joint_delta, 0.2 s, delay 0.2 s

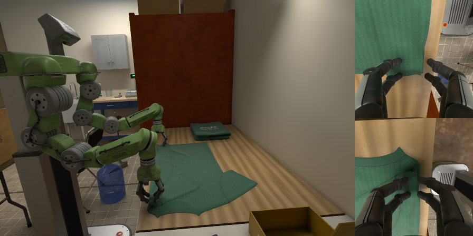R joints 12 -28 74 65 123 144 -68, 439 -272 32, 0 0 -100, -100 1 0, 17, tips 19 -18 146, 18 15 145, -18 15 144, -18 -15 145. L joints 17 -23 75 58 54 -140 36, 453 309 29, 0 0 -100, -100 1 0, 51, tips 18 35 147, 18 -33 146, -18 -34 147, -18 33 147. Torso joints 662. Base. Camera 528 -935 533, 5 97 -25, 100 -6 -5

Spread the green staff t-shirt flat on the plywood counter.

R501519491488503496503501t500502500i500500501m500501501r500500501 L496514494490497505500490t500494499i500506499m500507499r500493499 B500500500
